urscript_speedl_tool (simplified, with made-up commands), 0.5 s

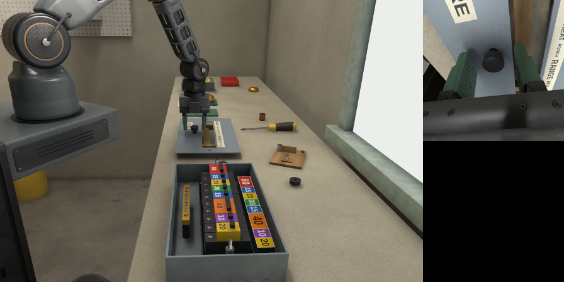R -53 355 1047, 0 100 0, 100 0 3, 50. Base. Camera 404, 0 37 93, 100 -1 0

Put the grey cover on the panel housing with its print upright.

speedl(in_tool([-0.001, 0.001, 0.007, 0.00, 0.00, 0.00]), a=5)
rq_move(254)
set_base([0.000, 0.000, 0.000])
